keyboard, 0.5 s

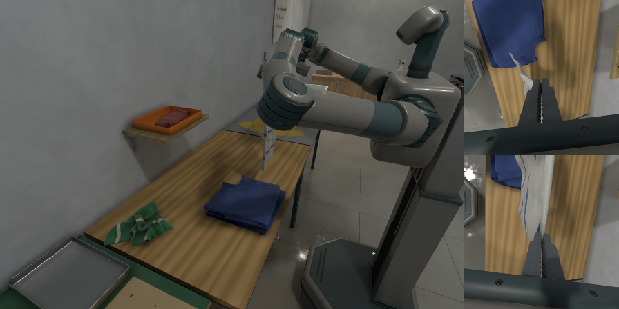R 229 291 1128, -36 93 3, -83 -33 46, 4. L 123 290 908, -25 93 26, -87 -33 37, 4. Base. Camera 1479, 0 48 88, 100 1 0

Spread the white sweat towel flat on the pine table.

R> x3 B 2 -124 -0.1
